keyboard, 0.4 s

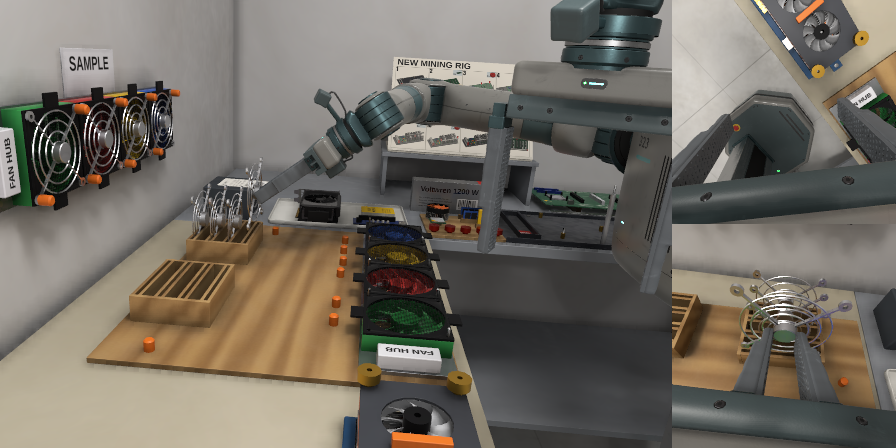R -120 254 973, -78 62 8, 10 0 99, 27. L 216 159 447, 0 100 0, -84 0 55, 128. Base. Camera 385, 2 30 95, 100 -6 0

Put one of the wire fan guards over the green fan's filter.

R> d43 r1 s47 k4 e15 l15 x27
